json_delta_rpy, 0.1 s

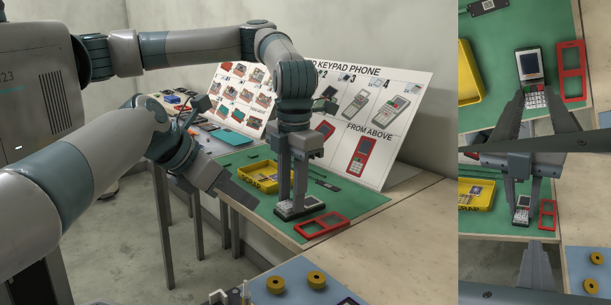R 557 38 88, 46 54 -71, 76 -65 0, 0. L 609 158 32, 0 0 -100, 76 -65 0, 37. Base. Camera 739 -508 422, -35 86 -38, 93 36 -4

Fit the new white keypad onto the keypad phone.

{"left": {"position": {"x": 0.0, "y": 0.4, "z": -2.0}, "grip": 0.25}}
